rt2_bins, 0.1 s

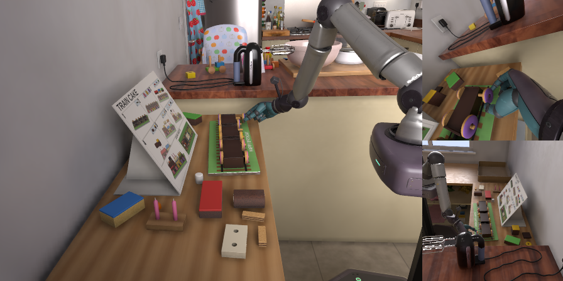R 564 -396 37, 82 29 -49, 25 -96 -14, 21, tips 15 21 124, 15 70 125, 6 43 69, -10 41 61, -21 40 55. Base. Camera 355 858 494, 26 -88 -40, -96 -26 -4

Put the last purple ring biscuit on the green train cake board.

0 129 128 128 128 128 129 239 128 128 128 128 128 128 128 128 128 128 128 128 128 128 128 128 128 128
